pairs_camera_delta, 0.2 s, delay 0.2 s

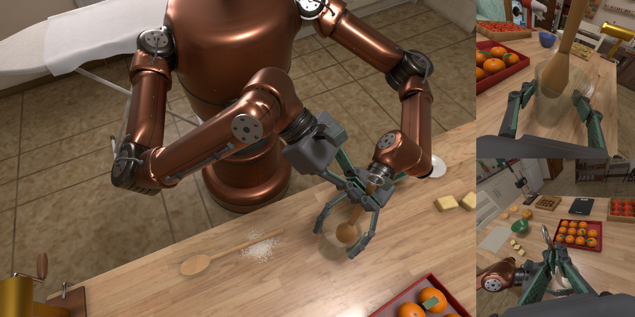R 237 75 533, 71 67 21, -55 72 -41, 3. L 239 198 717, -55 83 2, -75 -51 43, 84. Camera 1571, -11 -55 -83

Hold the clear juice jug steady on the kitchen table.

R: position x=+8 y=+43 z=+66 rotation rx=+0.2 ry=-0.2 rz=-0.1 grip=-3 | L: position x=+0 y=+1 z=+2 rotation rx=+0.1 ry=+0.0 rz=+0.1 grip=-7
